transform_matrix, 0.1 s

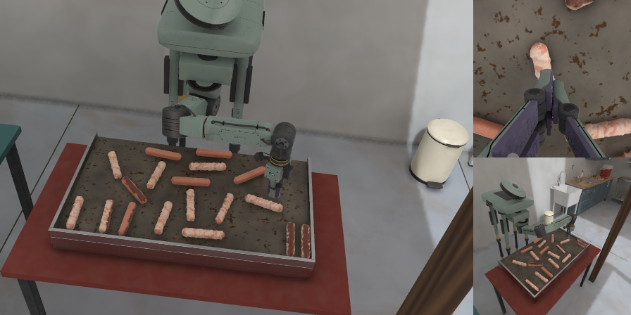R 646 290 95, 0 0 -100, 89 -45 0, 0. Base. Camera 1789 153 1284, -74 0 -68, -8 99 9
matrix: 0.452 0.892 0.004 0.646 0.892 -0.452 0.005 0.290 0.006 0.001 -1.000 0.095; gripper: 0.000
base: 0.000 0.000 0.000

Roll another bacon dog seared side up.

matrix: 0.315 0.949 -0.002 0.633 0.949 -0.315 -0.002 0.283 -0.003 -0.001 -1.000 0.093
